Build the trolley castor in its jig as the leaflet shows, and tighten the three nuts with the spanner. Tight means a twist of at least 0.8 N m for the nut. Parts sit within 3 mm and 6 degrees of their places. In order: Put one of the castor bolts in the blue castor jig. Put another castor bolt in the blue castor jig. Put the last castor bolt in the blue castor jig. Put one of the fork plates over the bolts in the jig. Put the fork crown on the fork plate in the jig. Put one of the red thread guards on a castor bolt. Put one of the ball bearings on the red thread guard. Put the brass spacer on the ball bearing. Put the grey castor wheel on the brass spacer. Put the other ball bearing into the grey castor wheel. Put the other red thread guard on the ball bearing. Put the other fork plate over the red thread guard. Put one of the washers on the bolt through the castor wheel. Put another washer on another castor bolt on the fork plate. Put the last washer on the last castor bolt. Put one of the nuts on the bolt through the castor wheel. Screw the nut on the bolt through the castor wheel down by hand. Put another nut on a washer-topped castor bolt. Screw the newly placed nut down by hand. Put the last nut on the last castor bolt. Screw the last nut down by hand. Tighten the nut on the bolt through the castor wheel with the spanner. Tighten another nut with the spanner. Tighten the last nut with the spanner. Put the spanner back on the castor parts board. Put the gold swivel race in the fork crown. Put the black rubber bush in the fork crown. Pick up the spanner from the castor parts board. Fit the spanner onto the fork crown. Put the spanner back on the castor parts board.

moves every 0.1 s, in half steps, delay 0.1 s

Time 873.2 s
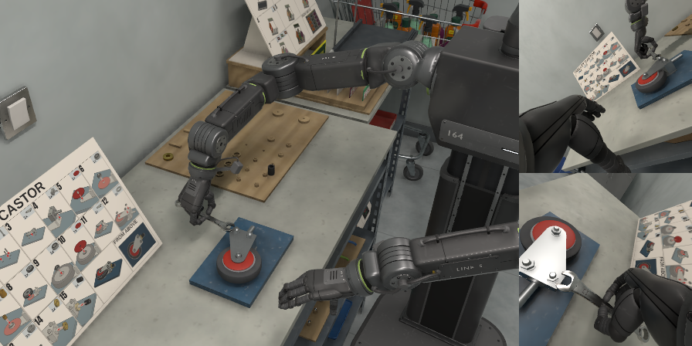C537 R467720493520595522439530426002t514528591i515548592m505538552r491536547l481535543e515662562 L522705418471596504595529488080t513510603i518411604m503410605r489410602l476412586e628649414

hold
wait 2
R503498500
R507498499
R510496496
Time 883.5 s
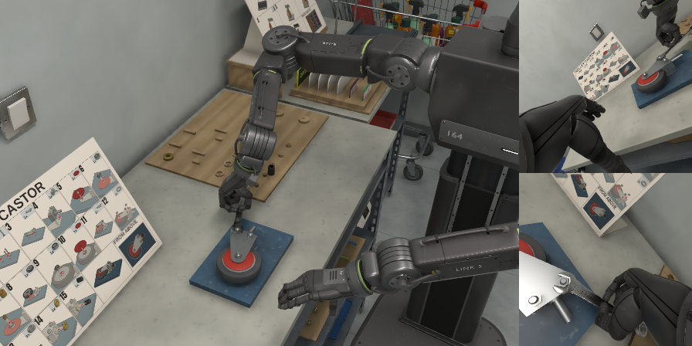C537 R488720500528596492407530523000t515532589i516548592m505537557r492535550l482534545e515647569 L522705418471596504595529488080t513510603i518411604m503410605r489410602l476412586e628649414

Rr500501499l500500499
hold
hold
R508498501500506500500
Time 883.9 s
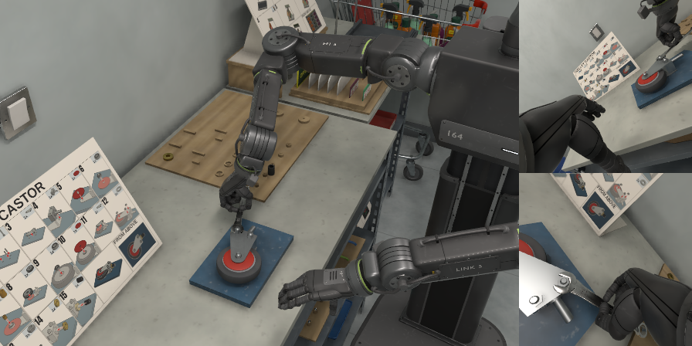C537 R488720500528596492407530523000t515532589i515548592m505537556r492535550l482534545e515648569 L522705418471596504595529488080t513510603i518411604m503410605r489410602l476412586e628649414

R513500499500512500500t500500501
R516498500500516500500l501500501e501518499
R514498501500514500500t500499500i501497498m500500501r500499501e499508496
R511498501500510500500
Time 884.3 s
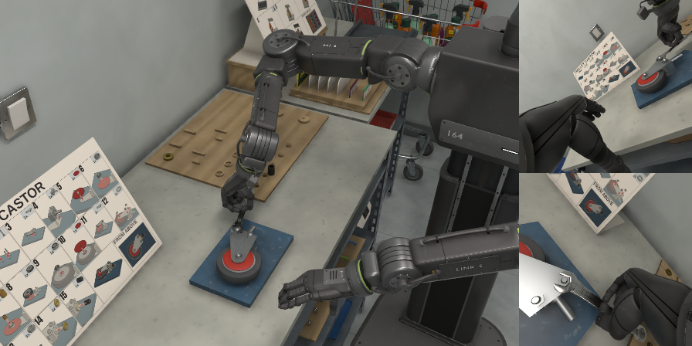C537 R489720500528595490409530528000t515532589i515548593m505537556r492535549l482534545e515650569 L522705418471596504595529488080t513510603i518411604m503410605r489410602l476412586e628649414

Rt500498501m500500502r500499502l500500501
Ri500498499m500500502l500499502
hold
Rt500499501
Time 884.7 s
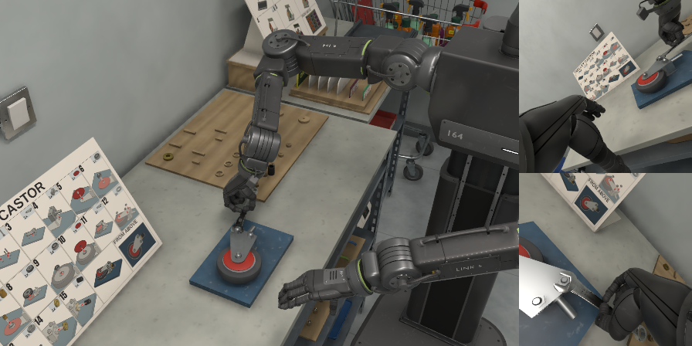C537 R490720500528595489410530532000t515531589i516547592m505537558r492534551l482534546e515650569 L522705418471596504595529488080t513510603i518411604m503410605r489410602l476412586e628649414

hold
hold
R508498501501506501500e498502494
R513498499501514501500e495498491
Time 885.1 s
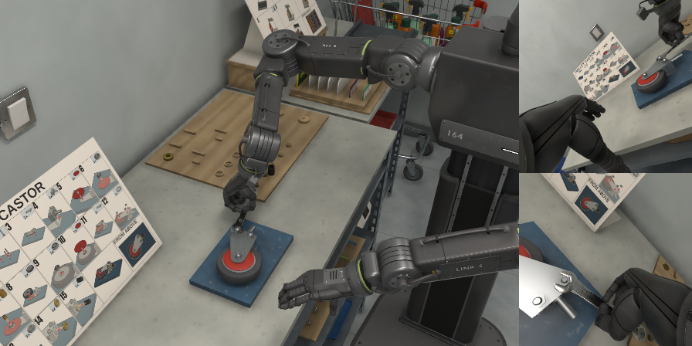C537 R490720499528595489410530533000t515531589i515548593m505537558r492534552l482533547e515650569 L522705418471596504595529488080t513510603i518411604m503410605r489410602l476412586e628649414

R516496497499518501500e492488488
R514496498500518500500i501496498e491488487
R511496501500514500500e494490490
hold
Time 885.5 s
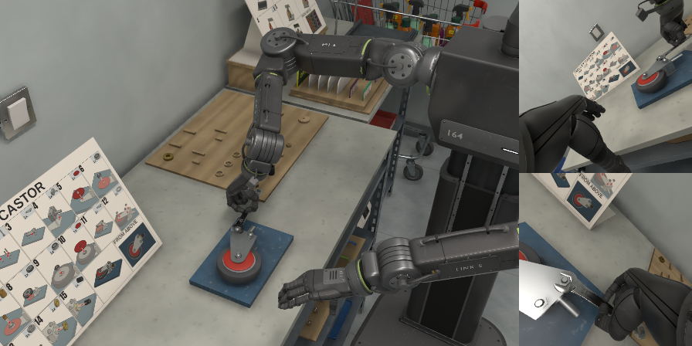C537 R492720499526596486414530541000t515531590i516548593m505537558r492534552l482533547e514648567 L522705418471596504595529488080t513510603i518411604m503410605r489410602l476412586e628649414

R506498500t500501500m500500499l500501499
hold
Rr500500499
hold
hold
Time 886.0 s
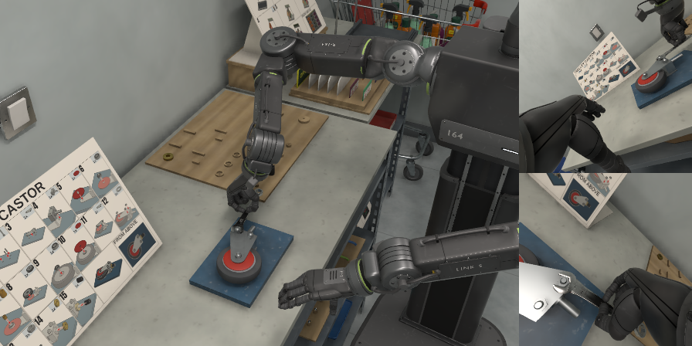C537 R492720499526596486415530544000t515531590i516548593m505537558r492534551l482534546e514647566 L522705418471596504595529488080t513510603i518411604m503410605r489410602l476412586e628649414

R506498500497500503500
R506500500494500502500
R506504500490500504500
R507506502486500505500
R505508503484500506500
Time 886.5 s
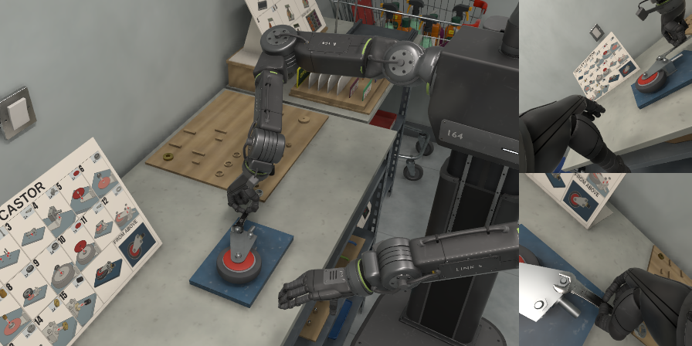C537 R492721499525595483415530543000t515531590i516548593m505537557r492534551l482534546e514646567 L522705418471596504595529488080t513510603i518411604m503410605r489410602l476412586e628649414

R507508502483500507500
R507510502481498509500
R507510502480498507500
R504508502481500506500
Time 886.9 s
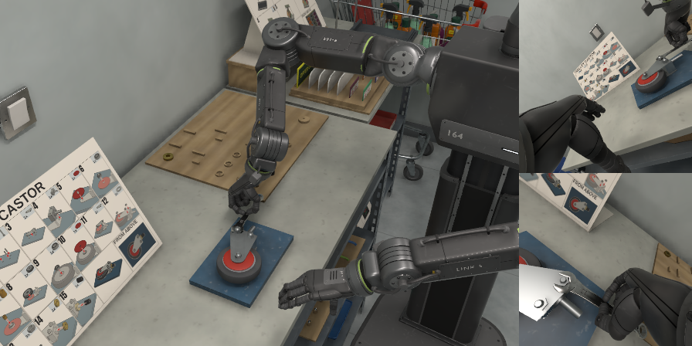C537 R492722499521594473413531539000t515531589i516548593m505537557r492534551l482534546e515642569 L522705418471596504595529488080t513510603i518411604m503410605r489410602l476412586e628649414

R504508502481500506500i500495498m500500499r500501499
R503506500484500506500l500500499
R504508499486500505500
R504508499488500505500i501497498
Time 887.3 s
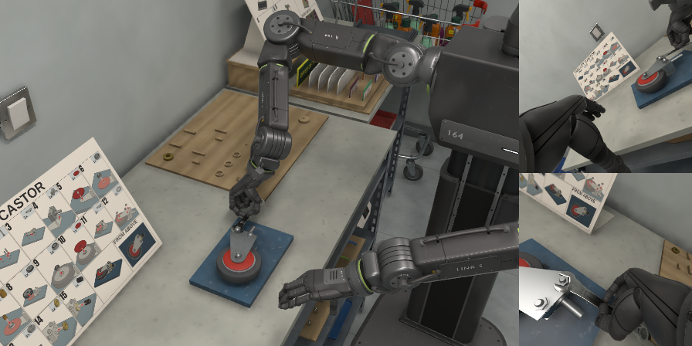C537 R492724499518591463412532536000t515531589i515547593m506537557r492535550l482534546e516638571 L522705418471596504595529488080t513510603i518411604m503410605r489410602l476412586e628649414

R504508499490500504500m500500501r500500501l501500500
R501506499493500504500t500500501l501500501
R501506499494500502500
Rt500501500i500496498
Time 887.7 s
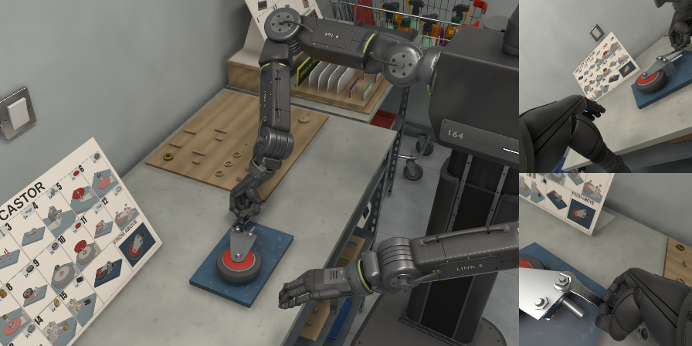C537 R492725498515589457411532534000t515531589i516547592m506537557r492535551l482534546e516637572 L522705418471596504595529488080t513510603i518411604m503410605r489410602l476412586e628649414

Rm500500499r500500499l500500499
R503500500499500501500
hold
hold
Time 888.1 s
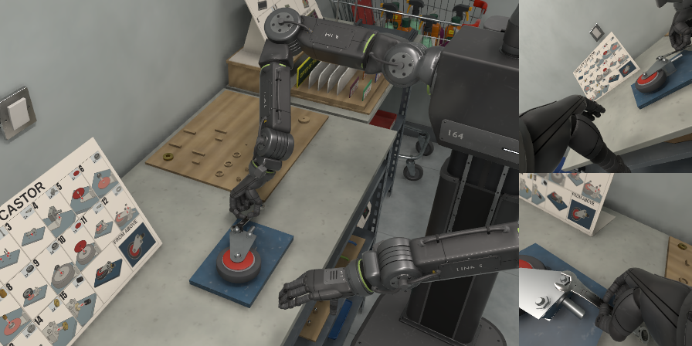C537 R492725498515588455411532533000t514531589i515547592m506537557r492535550l482534546e516637572 L522705418471596504595529488080t513510603i518411604m503410605r489410602l476412586e628649414

hold
Ri501497498
R504498499t500497501i500503499m500500502r500500502l500500501
Rt500492503i499509499m500500504r500499504l500499503
Rt500491502i499510500m500500505
Rt500491502i499507500r500499503l500500502
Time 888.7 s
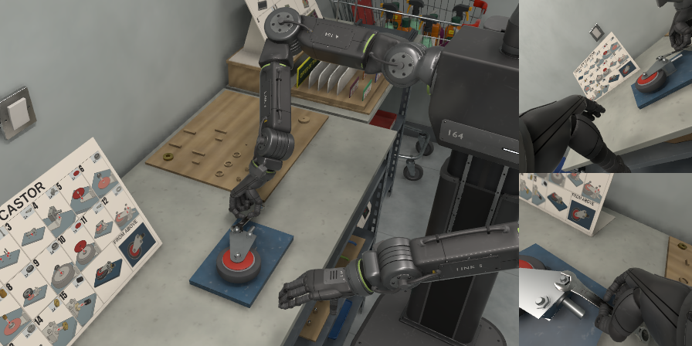C537 R492725498515588455411532533003t514528589i515551591m506537559r492534552l482534547e516637572 L522705418471596504595529488080t513510603i518411604m503410605r489410602l476412586e628649414

Rt500496500l500500501
Rl500500501
Rl500500501
hold
R501498501l500500501
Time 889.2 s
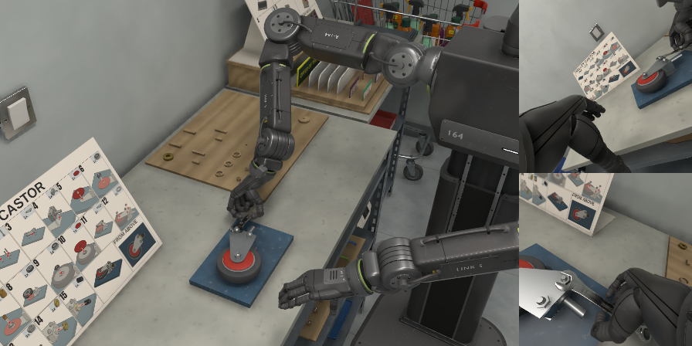C537 R492725498515588455411532533014t514520591i514558591m506537562r492533555l482533550e516637572 L522705418471596504595529488080t513510603i518411604m503410605r489410602l476412586e628649414

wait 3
R504490504501500501500
R506482510502500506500
R510476515508500515500
R513474518514500525500
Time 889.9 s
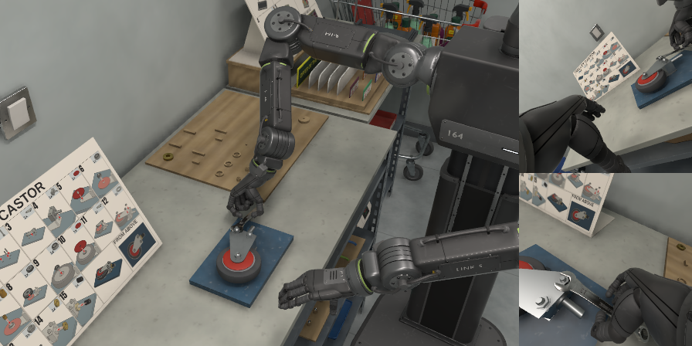C537 R492724499514589456411531533014t514520591i514558591m506537562r492533555l482533550e516636572 L522705418471596504595529488080t513510603i518411604m503410605r489410602l476412586e628649414

R516474518517500531500
R517476517518500532500
R517480517517502531500
R516484515513502526500
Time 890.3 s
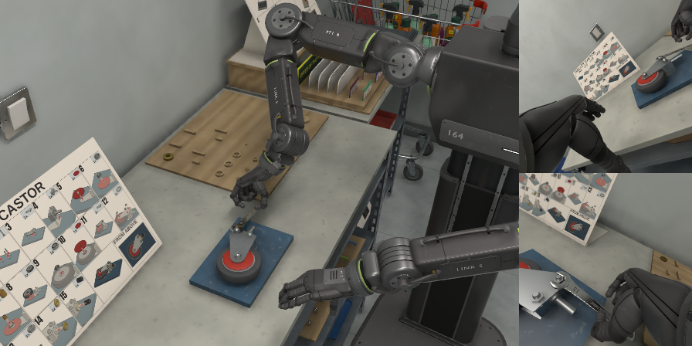C537 R494720502499593464407513535014t514520591i514558591m506537562r492533555l482533550e517635573 L522705418471596504595529488080t513510603i518411604m503410605r489410602l476412586e628649414

R511488509
hold
R504498502501500501500
hold
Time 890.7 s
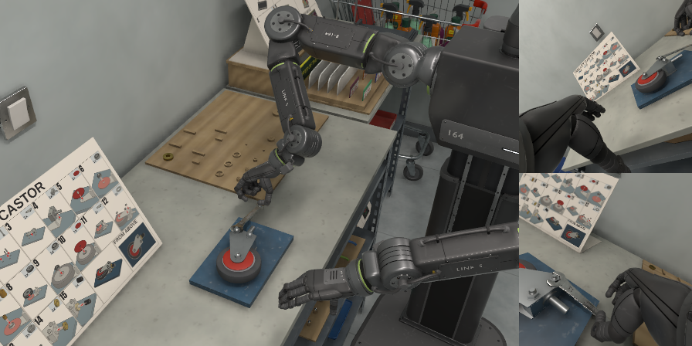C537 R495718504488594469407500536014t514520591i514558591m506537562r492533555l482533550e516636572 L522705418471596504595529488080t513510603i518411604m503410605r489410602l476412586e628649414

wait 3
Rt500500501i500501502m500500501
Rt500495506i500508508m499500510
Rt500484513i501519514m498512530
Rt501476512i503526510m499531539
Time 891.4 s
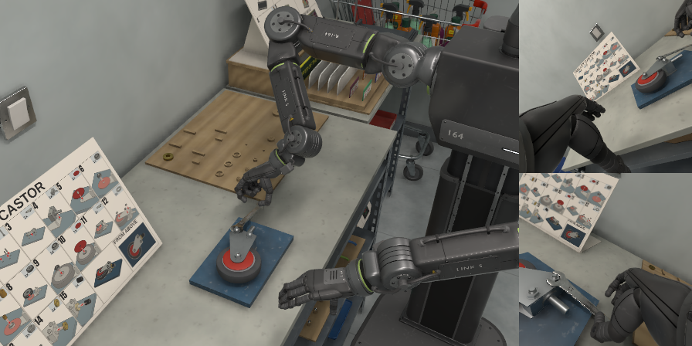C537 R495718504488594469407500536020t514517595i514563598m505536569r492533555l482533550e516636572 L522705418471596504595529488080t513510603i518411604m503410605r489410602l476412586e628649414

Rt499475505i504519504m501548530
Rt498485499i505508499m501535513
Rt498493498i503504499m501523501
hold
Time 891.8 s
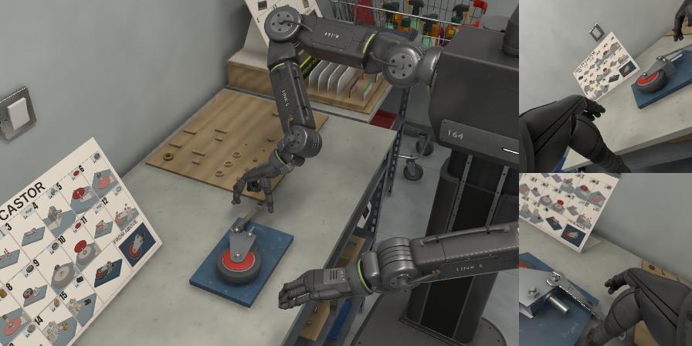C537 R495718504488594469407500536080t513491604i519585606m505582606r492533555l482533550e516636572 L522705418471596504595529488080t513510603i518411604m503410605r489410602l476412586e628649414

hold
Rm500502500
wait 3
Rt500509502i500497501m500497500
R501500499t500514502i500491501m500491500
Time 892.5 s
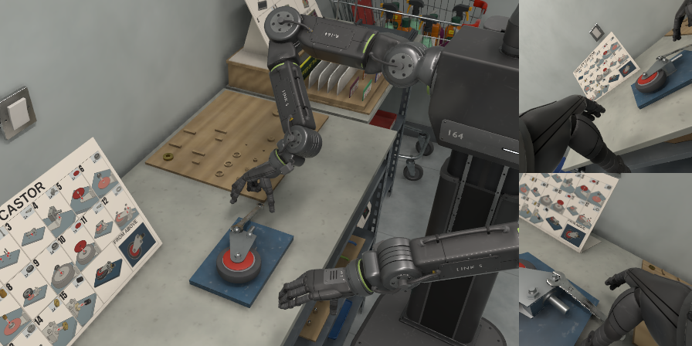C537 R495718504488594469407500536080t512489603i520589604m505589605r492533555l482533550e516636572 L522705418471596504595529488080t513510603i518411604m503410605r489410602l476412586e628649414

R501502499t500516501i500489501m500488500
R501506499t500511500i500489500m500488500
R501508499503500500500t500510500i500489500m500488500
R500510497t500509500i500489500m500488500
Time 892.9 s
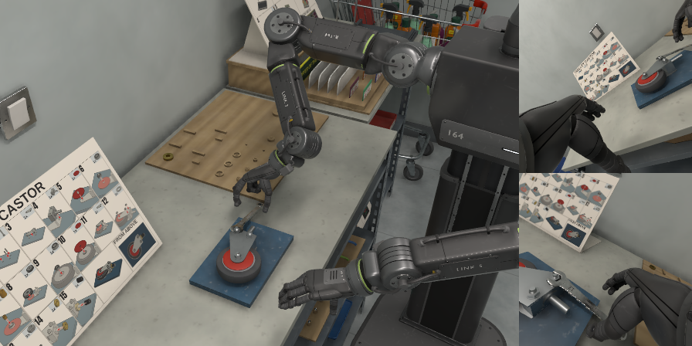C537 R495719504488594469407500536056t513507605i520575606m505575605r492533555l482533550e516637572 L522705418471596504595529488080t513510603i518411604m503410605r489410602l476412586e628649414

R500512494503502500500t500508500i500489500m500488500
R500514494501502499500i500489500m500490500
R500514494503502497500t500503500i500495500m500495500
R499514496t500503500i500496500m500497500
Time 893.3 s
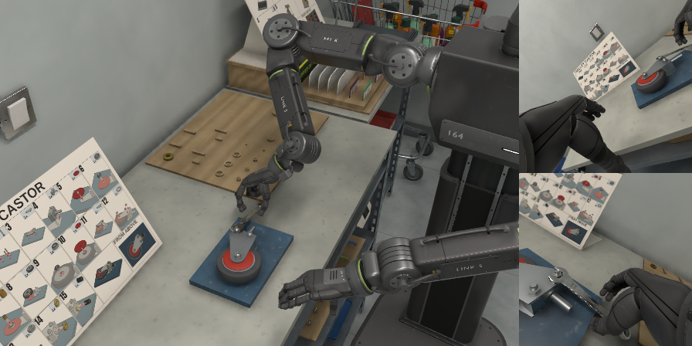C537 R494721503488595471407500537033t513516605i520561606m505561605r492533555l482533550e516640571 L522705418471596504595529488080t513510603i518411604m503410605r489410602l476412586e628649414

R499512496t500500499
R502510496t501506499i500495499m500496499l500500499
R500506497t500502500i501500500m500499500l501500500
R501504499501500501500t500504500i500498500m500498500
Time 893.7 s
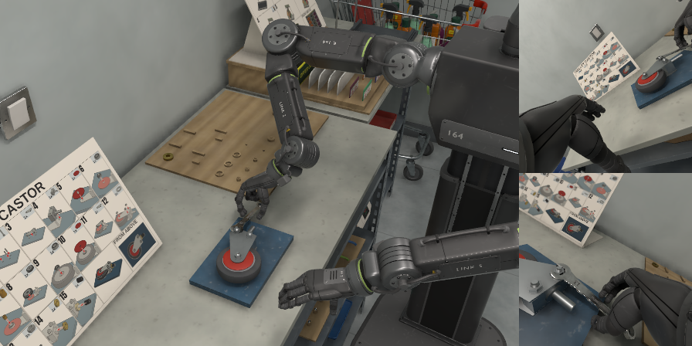C537 R494724502489595472407500537025t513519604i520557605m505558605r492533555l482533550e515643570 L522705418471596504595529488080t513510603i518411604m503410605r489410602l476412586e628649414

Rt500499500i500502500m500501500
Rt500499500
hold
hold
Rt500502500i500498500m500498500
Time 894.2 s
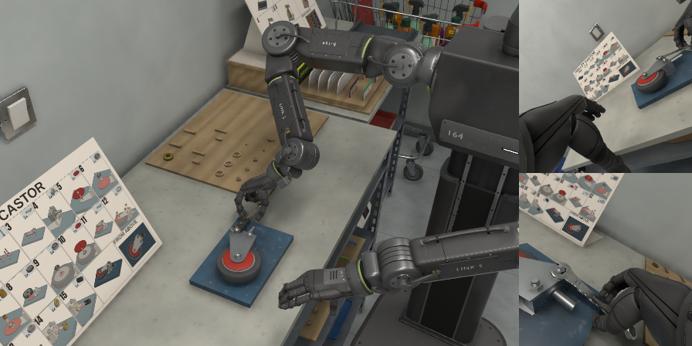C537 R494724502488595473407499537027t513520604i520559605m505559605r492533555l483533550e515644570 L522705418471596504595529488080t513510603i518411604m503410605r489410602l476412586e628649414

R501496501t500504500i500495500m500496500
Rt500504500m500496500
Rt500504500i500495500m500496500
Rt500503500i500495500m500496500
Rt500503500i500495500m500496500
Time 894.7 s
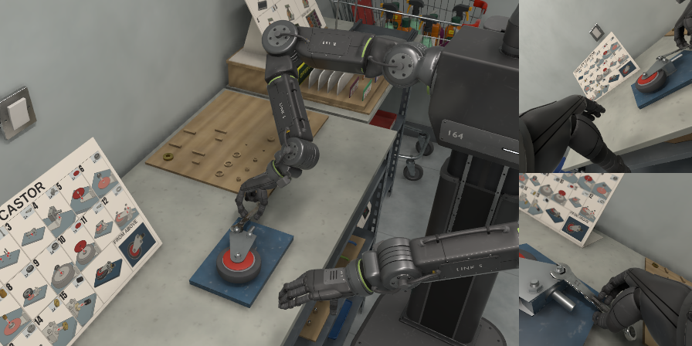C537 R494724502488595473407499537018t513524604i520554605m505554605r492533555l483533550e515644570 L522705418471596504595529488080t513510603i518411604m503410605r489410602l476412586e628649414

Rt500503500i500495500m500496500
Rt500504500i500501500m500495500
Rt500502500m500495500
Rt500505499i499495499m500498499
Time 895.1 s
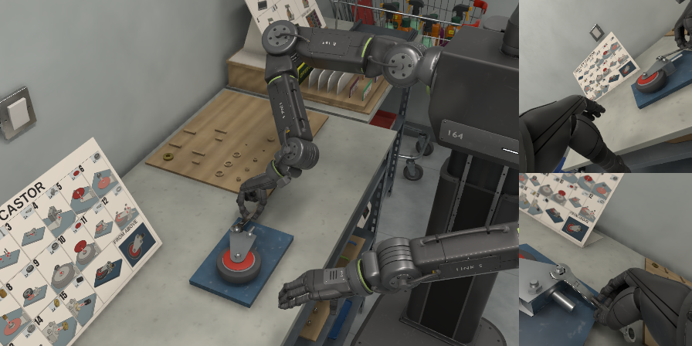C537 R494724502488595473407499537011t513527604i520551606m505550606r492533555l483533550e515644570 L522705418471596504595529488080t513510603i518411604m503410605r489410602l476412586e628649414

Rt501514495i499490497m500494496r500501498l500500498
Rt502522491i498487496m500490494r500500497
Ri498488495l500500498
Rt502522491i497487495m499489495r500500498l500500498
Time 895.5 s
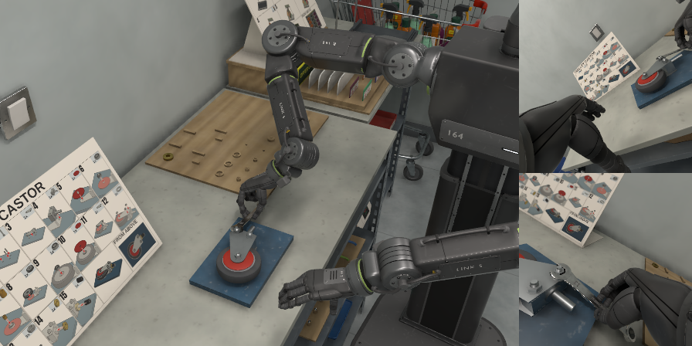C537 R494724502488595473407499537008t513528604i520549606m505549605r492534553l482533548e515644570 L522705418471596504595529488080t513510603i518411604m503410605r489410602l476412586e628649414

Rr500500498
Rr500500498l500500498
Rr500500498
hold
R503496503501500499500i499487495r500500498l500501498
R504494502506500498500
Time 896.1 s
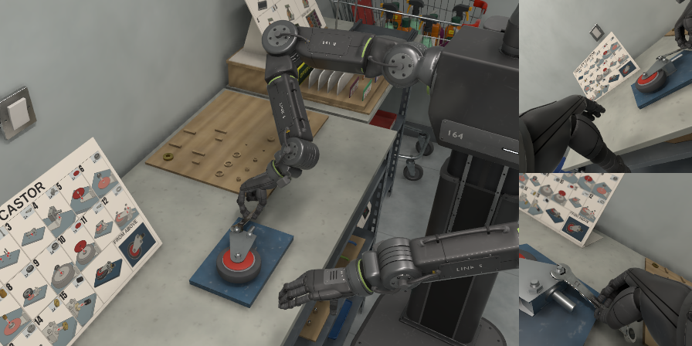C537 R494724502488595473407499537008t513528604i519549605m505549605r492534550l482533545e515644570 L522705418471596504595529488080t513510603i518411604m503410605r489410602l476412586e628649414

R504492502507500496500
R504490502510500496500r499501499l500501499
R503488500510500496500
R503490500510500496500
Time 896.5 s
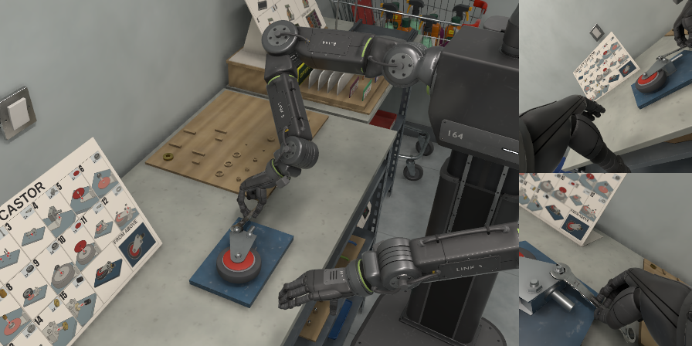C537 R494723502491597477407500537008t513528604i521549605m505549605r492534548l482535543e515644569 L522705418471596504595529488080t513510603i518411604m503410605r489410602l476412586e628649414

R503492500
R501494501504500499500r500501499
hold
hold
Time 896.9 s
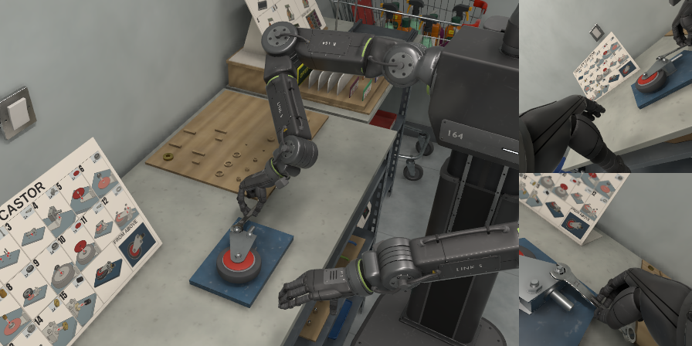C537 R494722503492598481407500537008t513528604i521549605m505549605r491535547l482535543e515645569 L522705418471596504595529488080t513510603i518411604m503410605r489410602l476412586e628649414

hold
R503498503
R502498506
R504498510
R505498514
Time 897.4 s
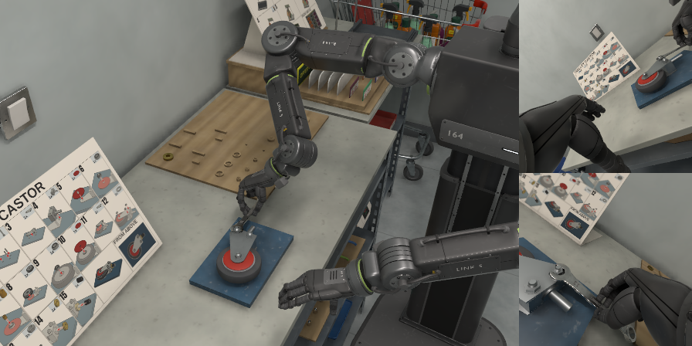C537 R494722503492598481407500537008t513528604i521549605m505549605r491535547l482535543e515645569 L522705418471596504595529488080t513510603i518411604m503410605r489410602l476412586e628649414

R507496517
R506496519
R499492520504490499500
R487488519507482499500
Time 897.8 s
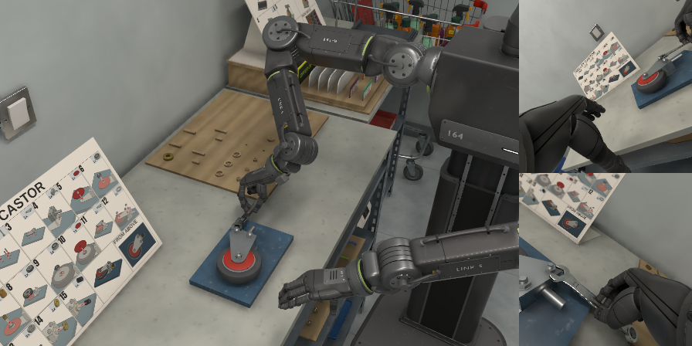C537 R494722506492598481407500537008t513528604i521549605m505548605r491535547l482535543e515642570 L522705418471596504595529488080t513510603i518411604m503410605r489410602l476412586e628649414

R478486517510472499500
R474486515513468499500e509470513
R467486511514462498500e510474515
R461484505516458500500
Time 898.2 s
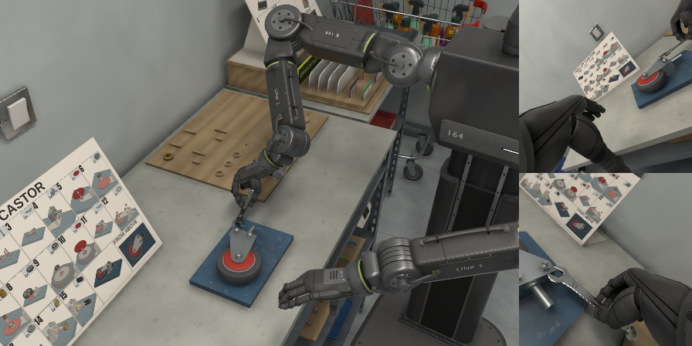C537 R490720509496599487402498521008t513528604i521549605m505549605r491535547l482535543e517636572 L522705418471596504595529488080t513510603i518411604m503410605r489410602l476412586e628649414

R457484500517454501500
R454484496517450504500
R452486491515448505500
R451486487512444505500t503522490i497487495m500490495r500501500
